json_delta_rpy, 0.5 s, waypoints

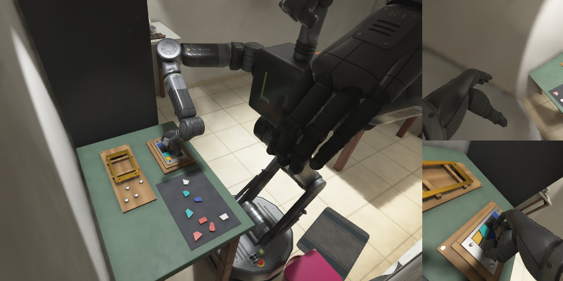R 393 -199 17, 1 -4 -100, 23 -97 4, 15, tips 17 26 107, 18 67 109, 7 45 64, -10 42 58, -22 41 52. L 456 401 577, 0 0 -100, -100 0 0, 96, tips 15 12 123, 21 -106 124, 4 -106 125, -13 -107 122, -28 -104 102. Base. Camera 689 528 756, -43 -63 -65, -85 52 6

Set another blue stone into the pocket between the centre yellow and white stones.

{"right": {"position": {"x": -0.4, "y": 0.2, "z": -2.9}, "grip": 0.11, "thumb": {"thumb_x": 0.4, "thumb_y": 1.6, "thumb_z": -0.7}, "index": {"index_x": 0.0, "index_y": -2.8, "index_z": -0.9}, "middle": {"middle_x": 0.0, "middle_y": 0.1, "middle_z": 0.0}, "ring": {"ring_x": -0.5, "ring_y": -0.5, "ring_z": 0.5}, "little": {"little_x": 0.4, "little_y": -0.4, "little_z": 0.3}}, "left": {"position": {"x": 0.1, "y": 0.2, "z": -0.1}}, "base": {"forward": -0.1, "left": -0.2, "turn_left": 0.0}}
